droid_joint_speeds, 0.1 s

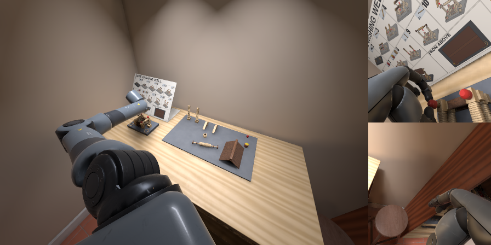R joints 38 75 -10 126 69 -93 48, 540 -275 1139, 0 0 -100, 100 0 0, 96, tips 17 -13 122, 29 106 123, 6 107 125, -18 107 121. L joints -47 67 34 79 44 -48 28, 184 871 886, -27 22 -94, -58 -81 -2, 1, tips 17 -33 107, 25 -56 108, 6 -45 63, -13 -42 57. Torso joints 633. Base. Head 60 39. Camera 93 74 1398, 39 67 -63, 87 -50 0

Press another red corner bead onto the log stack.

[0.01, 0.00, -0.01, 0.00, 0.00, 0.00, 0.01, 0.00, 0.000, 0.000, 0.000, 0.000, 0.000, 0.000, 0.000, 0.000, 0.000, 0.000, 0.000, 0.000, 0.03, -0.02, -0.04, -0.02, -0.02, 0.03, 0.01, 1.00, 0.000, 0.000, 0.000, 0.000, 0.000, 0.000, 0.000, 0.000, 0.000, 0.000, 0.000, 0.000, 0.000, 0.000, 0.000, 0.00, 0.00, 0.00]
